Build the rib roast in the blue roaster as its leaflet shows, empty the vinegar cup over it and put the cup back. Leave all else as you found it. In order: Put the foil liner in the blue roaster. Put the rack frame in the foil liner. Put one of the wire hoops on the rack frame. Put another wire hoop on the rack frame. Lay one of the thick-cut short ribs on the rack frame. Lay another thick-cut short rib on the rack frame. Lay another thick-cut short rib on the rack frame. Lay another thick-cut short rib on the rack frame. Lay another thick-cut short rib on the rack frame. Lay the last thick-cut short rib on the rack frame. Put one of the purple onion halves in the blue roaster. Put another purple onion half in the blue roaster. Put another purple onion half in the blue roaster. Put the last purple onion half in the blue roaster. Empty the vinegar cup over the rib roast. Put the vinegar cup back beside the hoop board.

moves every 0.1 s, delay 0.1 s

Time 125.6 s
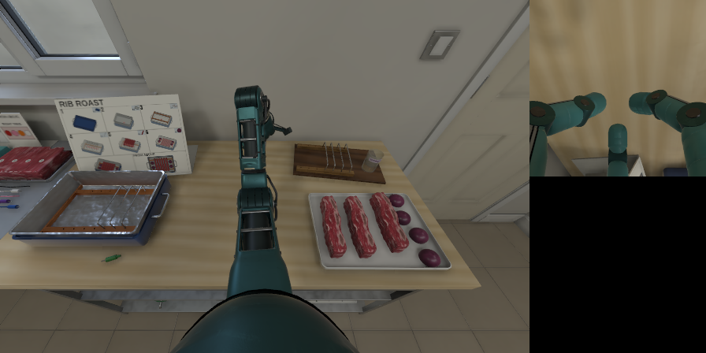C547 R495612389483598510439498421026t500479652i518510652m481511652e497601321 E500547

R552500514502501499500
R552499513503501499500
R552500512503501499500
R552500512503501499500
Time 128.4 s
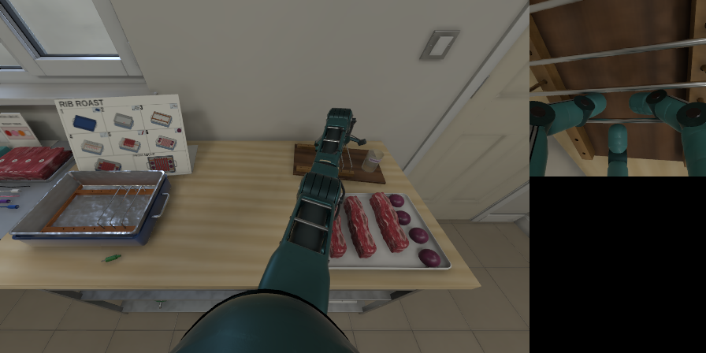C547 R565630404491597523424508435026t500479652i518510652m481511652e532588320 E500547

Rt500505500i496498500m503498500
hold
Rt500504500i496498500m504498500
Rt500504500i496498500m504498500
Rt500504500i496498500
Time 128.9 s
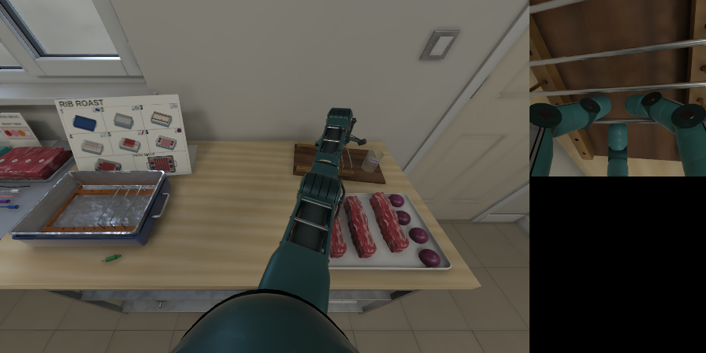C547 R565630404491597523424508435016t500484652i514508652m485509652e532588320 E500547

Rt500504500i496498500m504498500
Rt500504500i496497500m504498500
Rt500504500i496497500m504498500
Rt500505500i495497500m504498500
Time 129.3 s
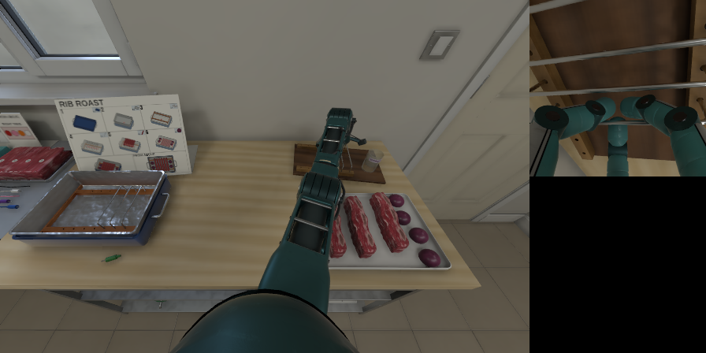C547 R565630404491597523424508435006t500489652i510505653m489506652e532588320 E500547

Rt500505500i495497500m504498500
Rt500505500m504498500
R500499500m504497500
R499497500t500503498i495497497m503498498
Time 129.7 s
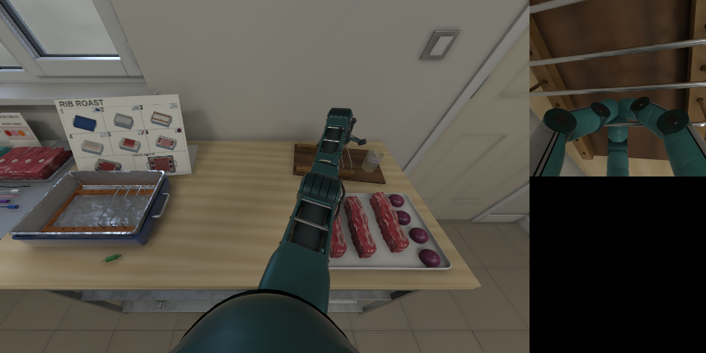C547 R565630404491597523424508435000t500492654i507504654m492505653e532588320 E500547

R498494500t500506497i492495496m506497497
R496493500t500507496i490494494m507496495
R494494501t500508496i490494494m508495495
R494494501i489494494
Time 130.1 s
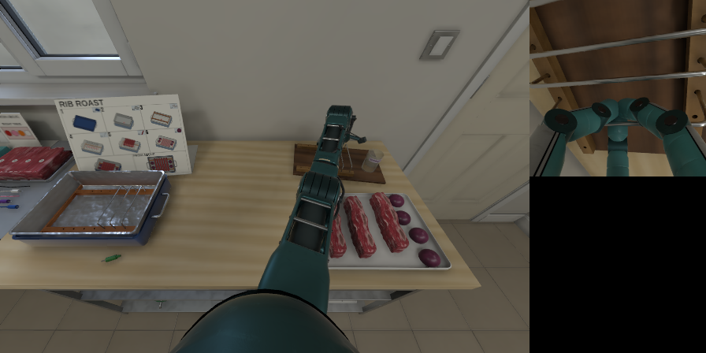C547 R564628405491597523424508435000t500493653i506504654m493504652e532588320 E500547

R495491501
R497479500
R498466500i490494494
R494456499
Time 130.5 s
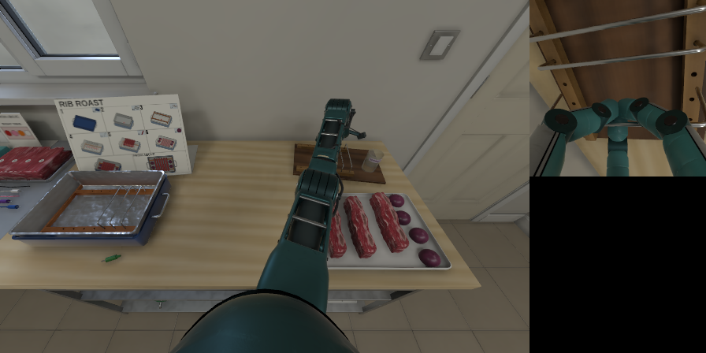C547 R562621405491597523424508435000t500493653i506504654m493504652e531587321 E500547

R485455497499500501500
R470467494499499502500
R456483492498498503500
R448496491498497503500
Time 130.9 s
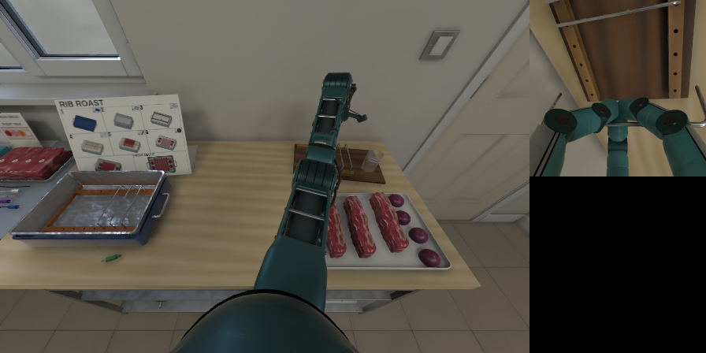C547 R553605403489597523425507434000t500493653i506504654m493504652e528581323 E500547

R446500491498497502500
R446502490498498502500
R447501489498498503500
R447501488498497503500
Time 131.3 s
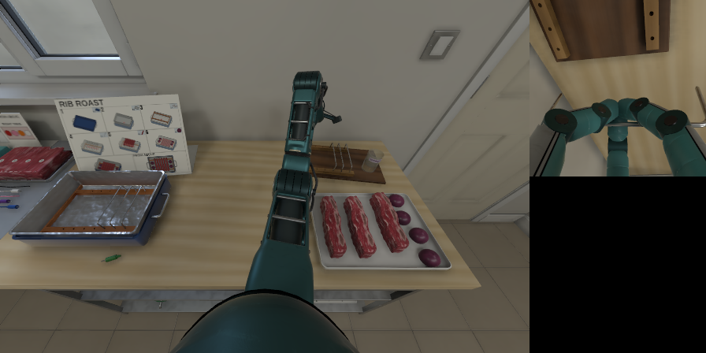C547 R530605399485597520427503432000t500493653i506504654m493504652e517589324 E500547

R447501488498498503500
R448501488498498502500
R448501488498498502500
R448501487498498502500
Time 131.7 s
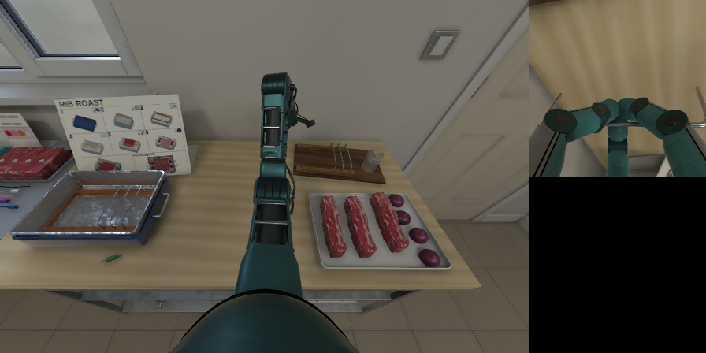C547 R507605394481597518429499429000t500493653i506504654m493504652e505595324 E500547

R448501486499498502500
R448500486
R448500486500498501500
R449500485500498501500
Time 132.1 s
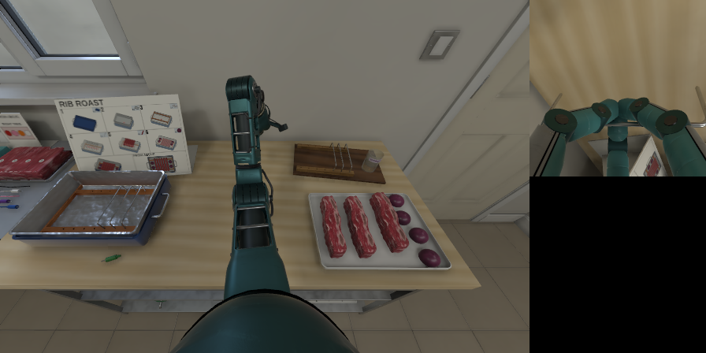C547 R485605388479596517431497428000t500493653i506504654m493504652e492598322 E500547

R449501484500498501500
R449500483501498502500
R449500483501498502500
R449500483502498501500
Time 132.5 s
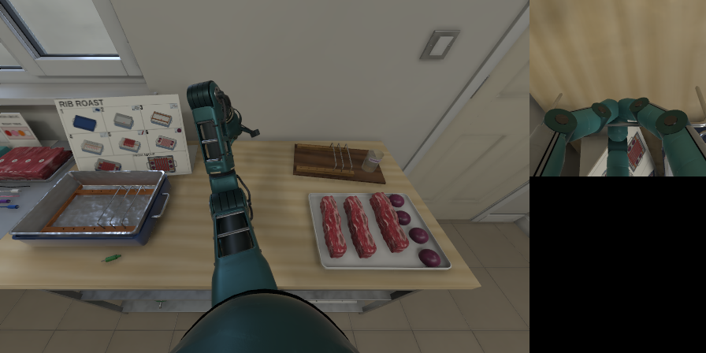C547 R463605381476596517433497426000t500493653i506504654m493504652e479600318 E500547

R449501482502498501500
R450501481502498501500
R450500481502498501500
R450500481501498502500
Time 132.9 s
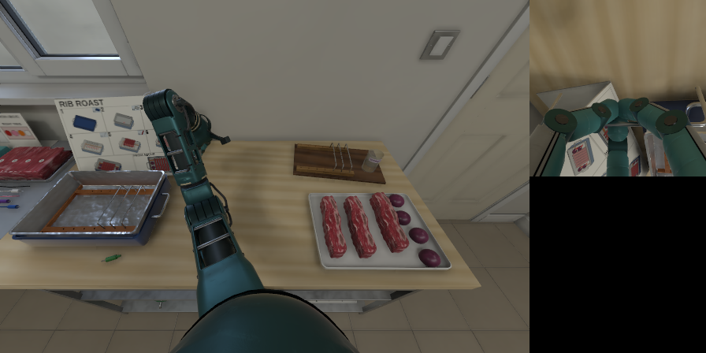C547 R441606373475595520435499424000t500493653i506504654m493504652e465602312 E500547

R450500481
R450500481
R450500480499499501500
R451500479498500502500
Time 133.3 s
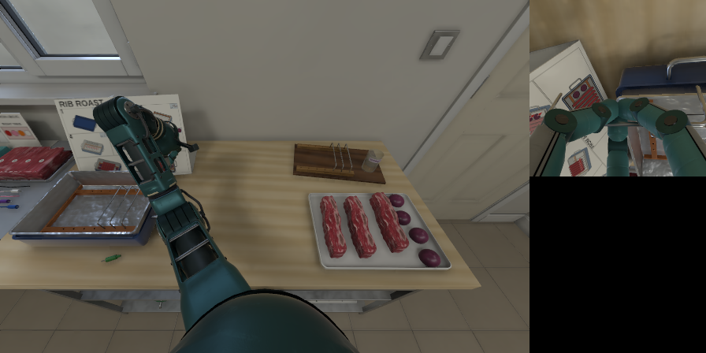C547 R419606365473594519436498423000t500493653i506504654m493504652e453600306 E500547

R451500479498500502500
R451500479498500501500
R451500478499500501500
R451499478
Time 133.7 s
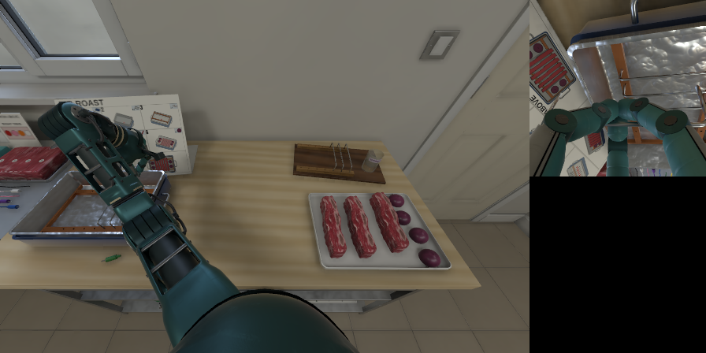C547 R398606356472594517436494423000t500493653i506504654m493504652e442593299 E500547

R452500477500500501500
R453503477
R456509479500500502500
R467524484
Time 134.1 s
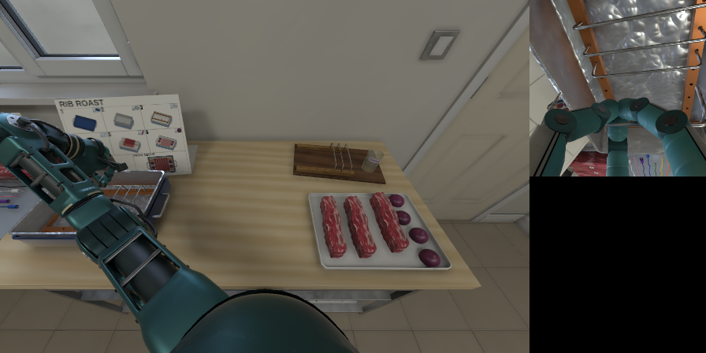C547 R377607346471594516436494423000t500493653i506504654m493504652e432584291 E500547

R481538491
R492540496
R498531500
R500517500
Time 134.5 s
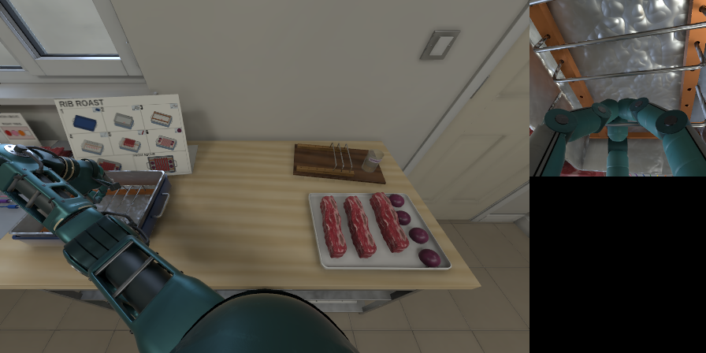C547 R370621342470594517436493423000t500493653i506504654m493504652e430585286 E500547

hold
hold
hold
hold
R503499498502501500500
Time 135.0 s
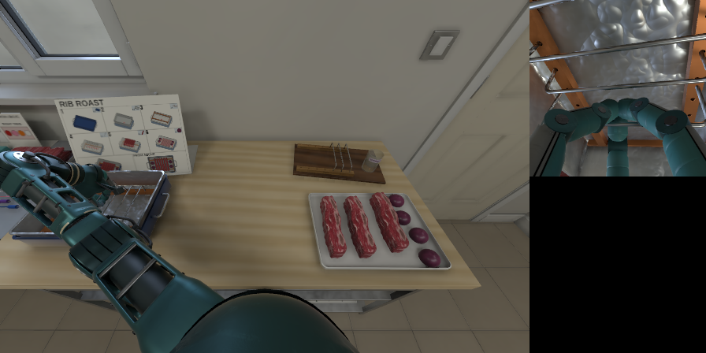C547 R370624342470594517436493423000t500493653i506504654m493504652e430587286 E500547

R505499496504501500500
R504500496
R502499499502500500500
hold
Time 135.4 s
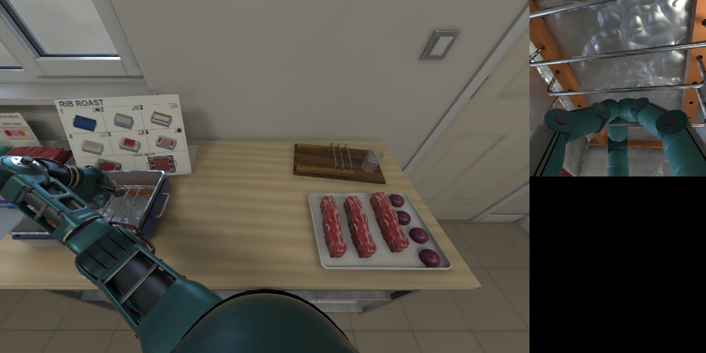C547 R371624341470593520436496424000t500493653i506504654m493504652e431592285 E500547

hold
R497503499499500500500
R495505499498500500500
R496505499
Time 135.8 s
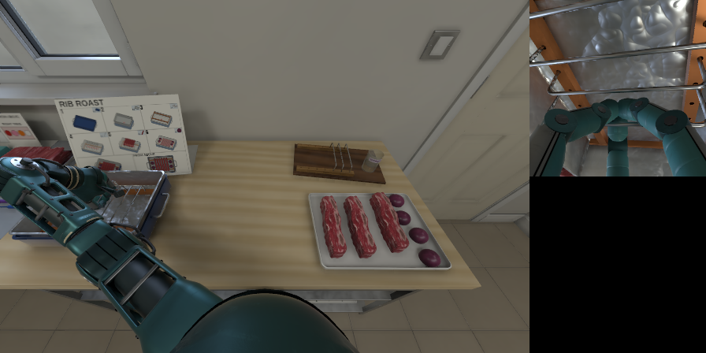C547 R371624341470593521436496424000t500493653i506504654m493504652e430592284 E500547

R498505500
R499504500
R499503500
R498503500
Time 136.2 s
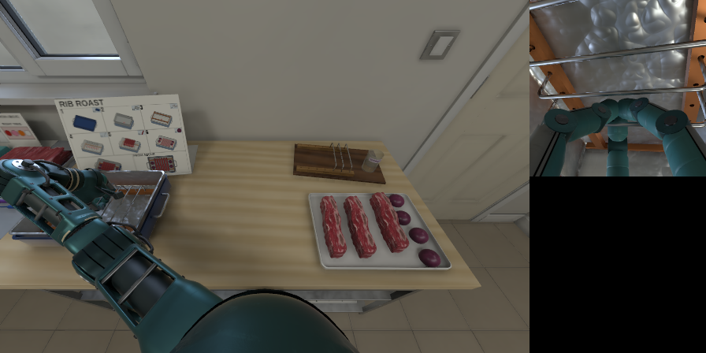C547 R369626341470593519436495424000t500493653i506504654m493504652e430591284 E500547

R497503500
R498503500
R499503500
R499503500
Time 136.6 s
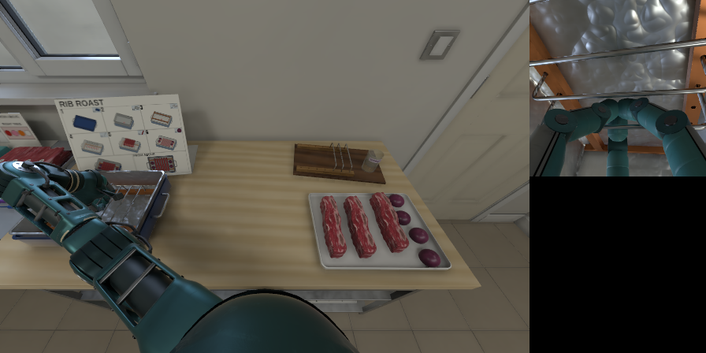C547 R368628341470593519436495424000t500493653i506504654m493504652e430590284 E500547

R500504500
R500504500
R501504500
R501503500
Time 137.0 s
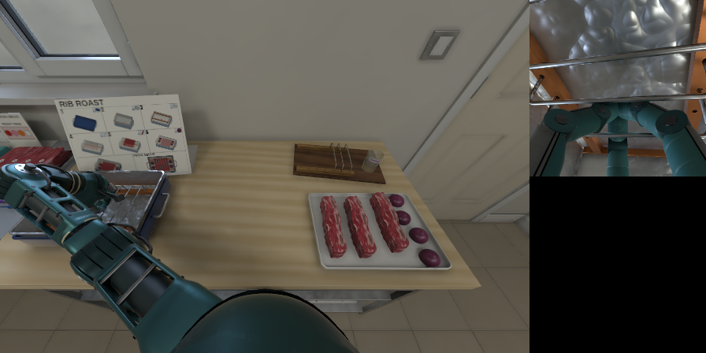C547 R368629341470593519436495424000t500493653i506504654m493504652e430590284 E500547

R501503500t500506498i493496496m505497498
R500502500
Rt500505497i494496496
Rt500505497m505497497
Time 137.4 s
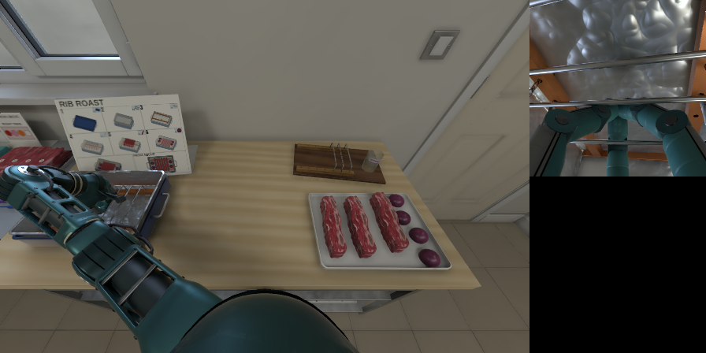C547 R368631341470593519436495424000t500493654i506504654m493504653e430591284 E500547

hold
hold
R500496500
R500493500t500505497
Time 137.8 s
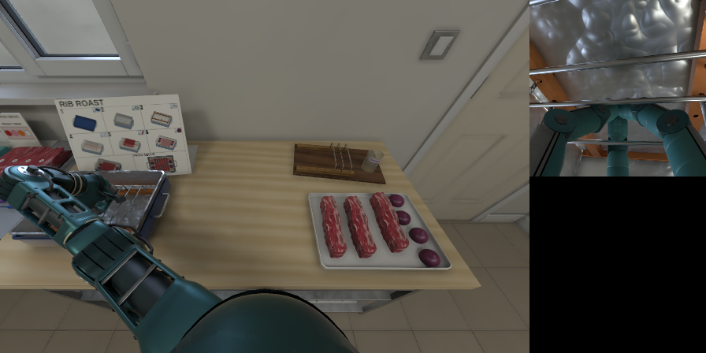C547 R368631341470593519436495424000t500493653i507504654m493504653e430591284 E500547

R500491500
R501491500t500504497i494497496
R500490500
R500491500
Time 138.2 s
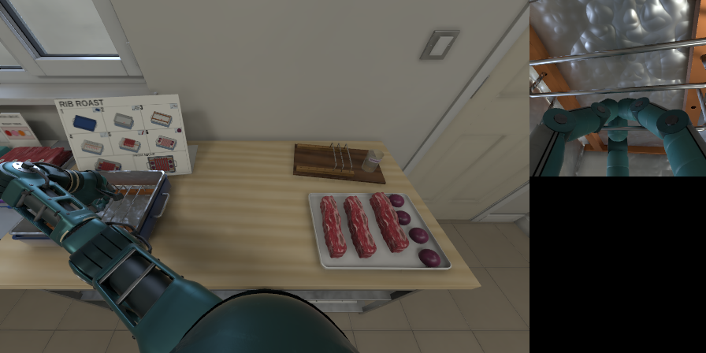C547 R368628341470593519436495424000t500493653i507504653m493504653e430590284 E500547

R500494500t500506498i492496496m506496497
Rt500507497i491495495m507496496
hold
Rt500507497i490494495m507496496
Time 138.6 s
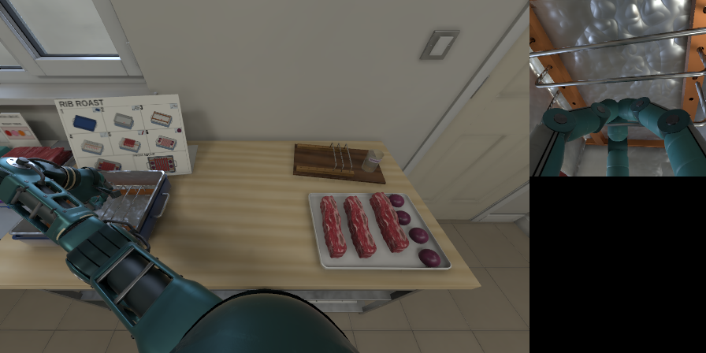C547 R368625341470593519436495424000t500493653i507504653m493504652e429588285 E500547

hold
R501500499501500500500
R502500498501501500500t500506498i492496497m505497498
Ri492496496
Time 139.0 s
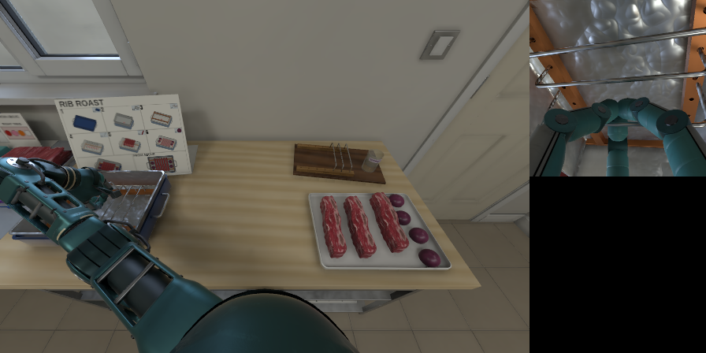C547 R368625341470593520436495424000t500493653i506504654m493504652e429589284 E500547

Ri493496496
Rt500505497m505497497
hold
R500499500501500500500
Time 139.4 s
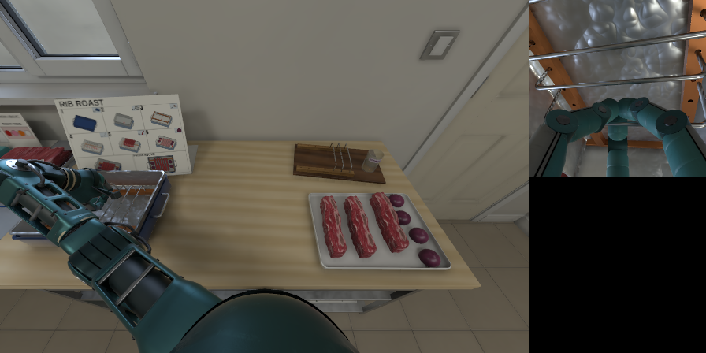C547 R369625340470593521435496424000t500493654i507504654m493504653e429590284 E500547

R500499500502500500500t500506497
R500499500503501500500
R500499500
R500500500501500500500
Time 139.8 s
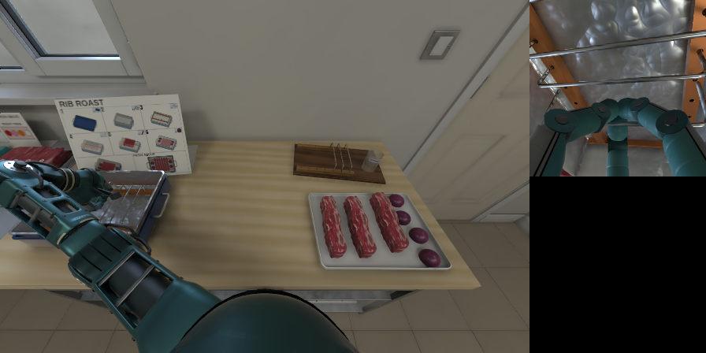C547 R369625341470593523435498424000t500493653i507504654m493504653e429590283 E500547

R500500500
hold
hold
R500500500499499500500
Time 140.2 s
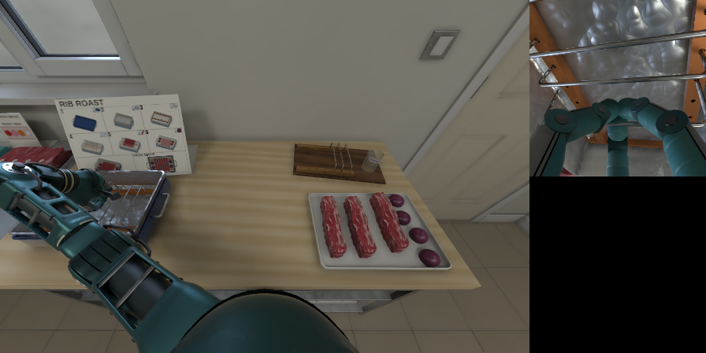C547 R368625341470592524435498424000t500493653i507504654m493504653e429591283 E500547

R500500500498499500500
hold
hold
R500502500499500500500
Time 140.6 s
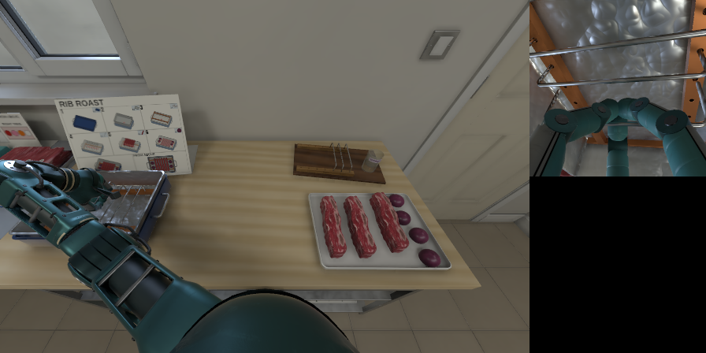C547 R368625341470593522435497424000t500493653i507504654m493504653e429590283 E500547

R499504500
R499505500
R498504499
R498503499
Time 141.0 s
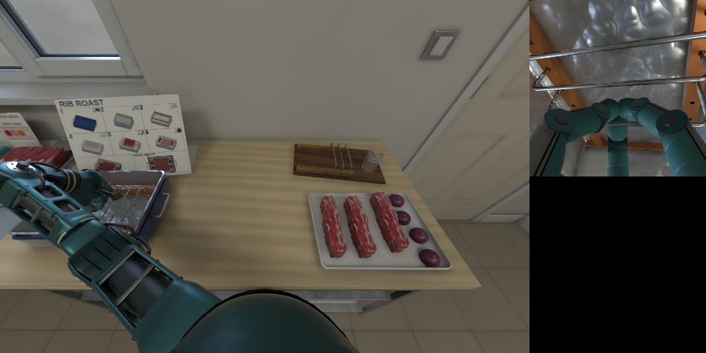C547 R368627341470593521435496424000t500493653i507504654m493504653e429590284 E500547

R498502500
R498502500
R498503500
R499503500
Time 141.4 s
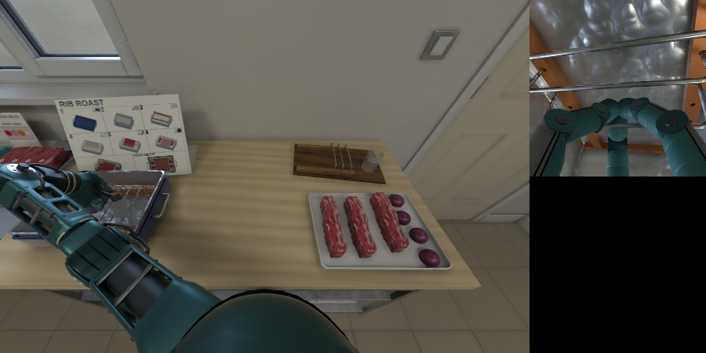C547 R367628340470593521435496424000t500493653i507504654m493504653e429589284 E500547

R501503500i492496496m506497497
R503504500t500507497i492495495m507496496
R504504500i491495495
R503504500t500508496i490494494m508495495
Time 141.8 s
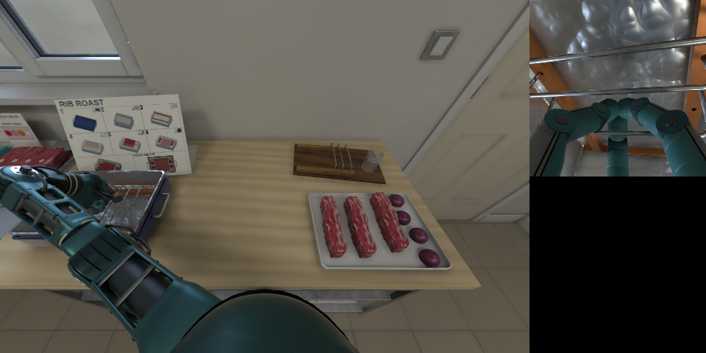C547 R368629340470593521435496424000t500493653i506504654m493504653e429590283 E500547

R501504500t500506497i493496496m505497497
hold
Rt500505497
hold
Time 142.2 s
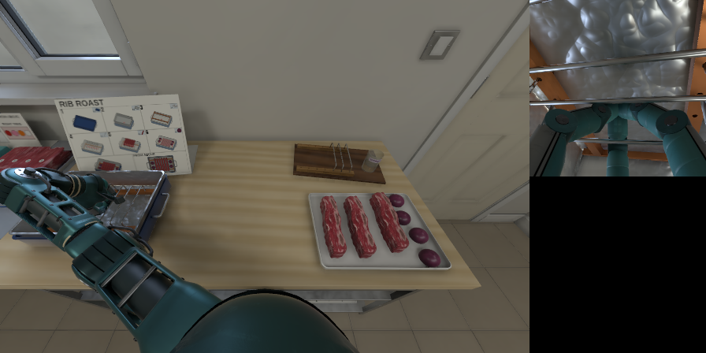C547 R368631340470593521435496424000t500493653i507504654m493504653e430592283 E500547

hold
R500496500i494496496
R500492500
R500490500
R501491500
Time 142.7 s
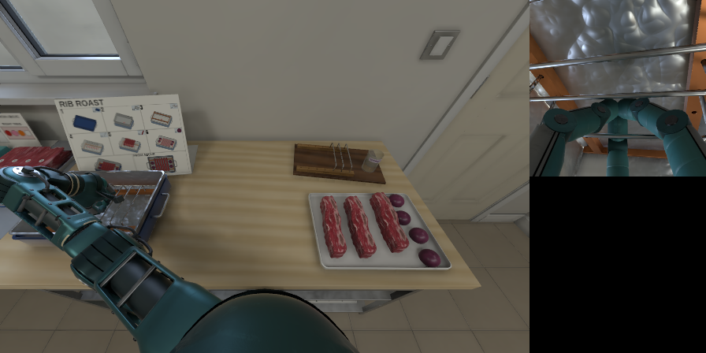C547 R368629340470593521435496424000t500493653i507504654m493504653e430591283 E500547

R501491500
R500492500t500506497i492495495m506496496
R500495500t500507497i491495495m508496496
R500498500i490494495
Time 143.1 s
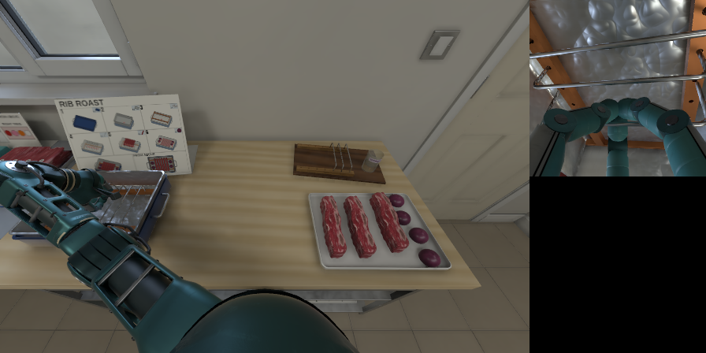C547 R368625340470593521435496424000t500493653i507504653m493504653e429589284 E500547

hold
Rt500508497
Rt500506497i492495496m505497497
R501500500
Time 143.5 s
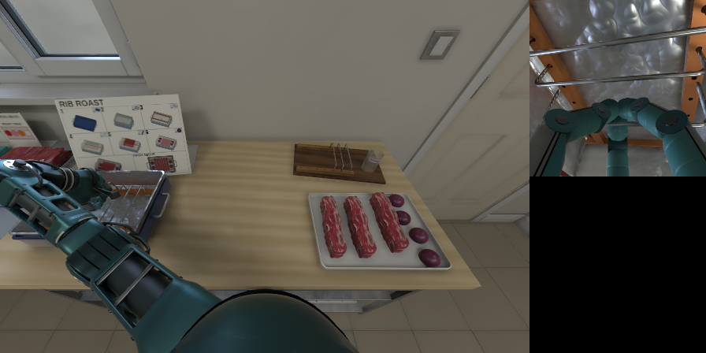C547 R368625340470593521435496424000t500493653i506504654m493504653e429589284 E500547

R502500501499500500500t500506497
hold
Ri493496495
hold
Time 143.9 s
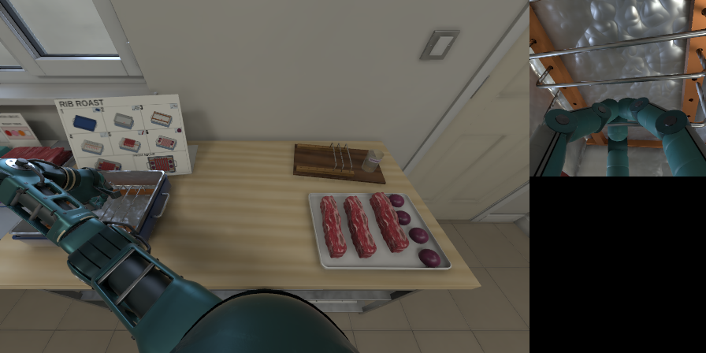C547 R368625341470593520435496424000t500493653i507504654m493504653e429589284 E500547

hold
R500502500501500500500i493496496
R500504500
R500504499
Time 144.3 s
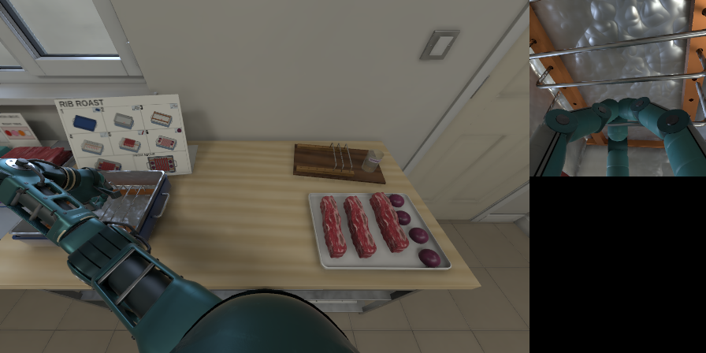C547 R368625341470593521435496424000t500493653i507504654m493504653e429589284 E500547

R499503499i492495496
R498503500
R497503500
R498503500
